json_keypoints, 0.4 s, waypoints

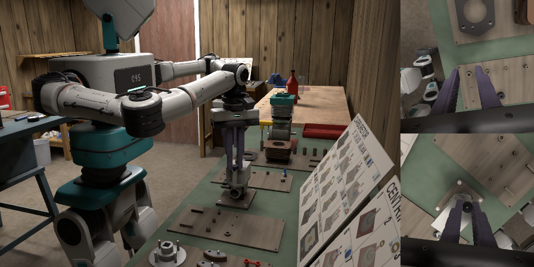R 475 -19 129, 0 0 -100, -83 -55 0, 18. L 372 264 96, 0 0 -100, 100 3 0, 30. Base. Camera 732 -864 480, -38 88 -28, 92 39 -3
{"right": {"points": [474.6, -18.7, 248.8, 490.4, -8.2, 128.8, 459.1, -28.9, 128.8]}, "left": {"points": [372.5, 264.6, 215.8, 397.6, 265.1, 95.8, 347.3, 263.8, 95.9]}, "base": [0.0, 0.0, 0.000]}

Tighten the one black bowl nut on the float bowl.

{"right": {"points": [474.7, -18.5, 248.7, 488.7, -20.0, 128.8, 461.1, -17.0, 128.7]}, "left": {"points": [372.6, 264.5, 215.9, 397.7, 265.1, 95.9, 347.4, 263.7, 95.9]}}
